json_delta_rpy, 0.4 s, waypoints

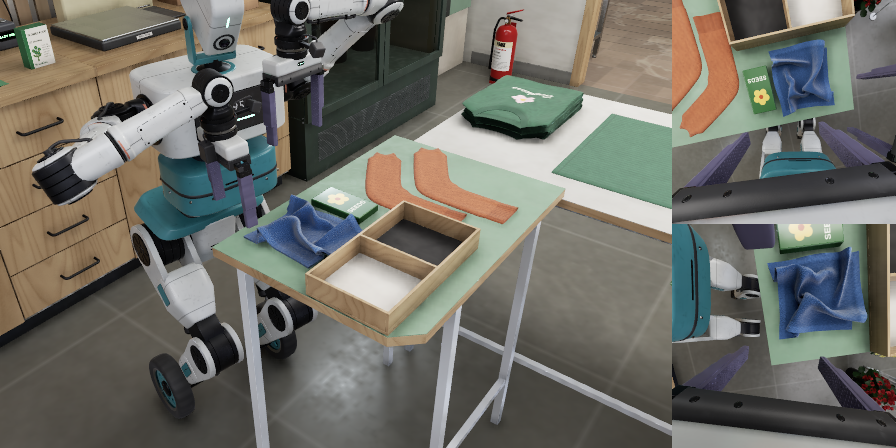R 341 -137 93, 3 6 -100, 100 -7 2, 128. L 300 56 194, 2 -1 -100, 14 -99 2, 126. Base. Camera 1333 -694 777, -64 54 -55, 64 76 -1

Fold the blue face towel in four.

{"right": {"position": {"x": -7.5, "y": 30.3, "z": -16.6}, "rotation": {"roll": 6.1, "pitch": -4.9, "yaw": 14.4}, "grip": 0.71}, "left": {"position": {"x": -0.3, "y": -2.4, "z": -33.3}, "rotation": {"roll": -3.1, "pitch": -0.1, "yaw": 26.7}, "grip": 0.68}}
